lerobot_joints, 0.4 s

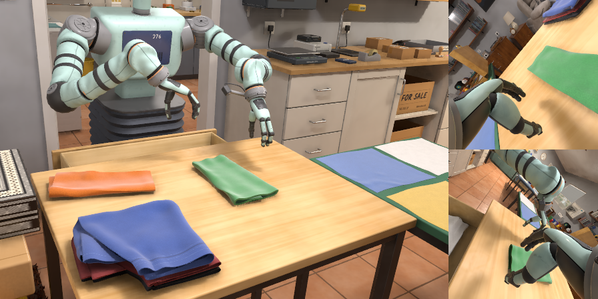R joints 59 33 -23 100 95 -98 20, 550 -64 938, 5 9 -99, 46 88 10, 57, tips 12 4 105, 18 74 106, 3 75 105. L joints 74 37 -48 76 67 -87 71, 675 125 884, 0 0 -100, -100 5 0, 59, tips 13 -4 105, 18 -75 105, 3 -75 105. Torso joints 191. Base. Camera 1614 -584 1311, -78 50 -37, 51 86 6
{"right_j1.pos": 59.3, "right_j2.pos": 33.2, "right_j3.pos": -22.8, "right_j4.pos": 99.6, "right_j5.pos": 95.2, "right_j6.pos": -98.2, "right_j7.pos": 19.7, "right_grip.pos": 71, "right_thumb_x.pos": 12.4, "right_thumb_y.pos": 4.4, "right_thumb_z.pos": 104.6, "right_index_x.pos": 17.8, "right_index_y.pos": 74.2, "right_index_z.pos": 105.8, "right_middle_x.pos": 3.3, "right_middle_y.pos": 74.7, "right_middle_z.pos": 105.4, "left_j1.pos": 74.2, "left_j2.pos": 36.5, "left_j3.pos": -47.7, "left_j4.pos": 76.0, "left_j5.pos": 67.4, "left_j6.pos": -87.4, "left_j7.pos": 70.8, "left_grip.pos": 73, "left_thumb_x.pos": 12.5, "left_thumb_y.pos": -3.7, "left_thumb_z.pos": 104.7, "left_index_x.pos": 17.7, "left_index_y.pos": -75.3, "left_index_z.pos": 105.3, "left_middle_x.pos": 3.1, "left_middle_y.pos": -75.3, "left_middle_z.pos": 104.9, "t1.pos": 191.4, "forward.pos": 0.0, "left.pos": 0.0, "turn_left.pos": 0.0}

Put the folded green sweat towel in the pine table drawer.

{"right_j1.pos": 59.5, "right_j2.pos": 33.0, "right_j3.pos": -23.0, "right_j4.pos": 99.5, "right_j5.pos": 95.0, "right_j6.pos": -98.2, "right_j7.pos": 19.9, "right_grip.pos": 72, "right_thumb_x.pos": 12.5, "right_thumb_y.pos": 5.0, "right_thumb_z.pos": 104.6, "right_index_x.pos": 17.8, "right_index_y.pos": 73.6, "right_index_z.pos": 105.8, "right_middle_x.pos": 3.3, "right_middle_y.pos": 74.9, "right_middle_z.pos": 105.4, "left_j1.pos": 74.0, "left_j2.pos": 36.7, "left_j3.pos": -47.6, "left_j4.pos": 76.1, "left_j5.pos": 67.4, "left_j6.pos": -87.2, "left_j7.pos": 70.6, "left_grip.pos": 74, "left_thumb_x.pos": 12.6, "left_thumb_y.pos": -3.4, "left_thumb_z.pos": 104.7, "left_index_x.pos": 17.6, "left_index_y.pos": -74.7, "left_index_z.pos": 105.3, "left_middle_x.pos": 3.1, "left_middle_y.pos": -75.5, "left_middle_z.pos": 105.0, "t1.pos": 191.4, "forward.pos": -5.1, "left.pos": -97.1, "turn_left.pos": 0.0}
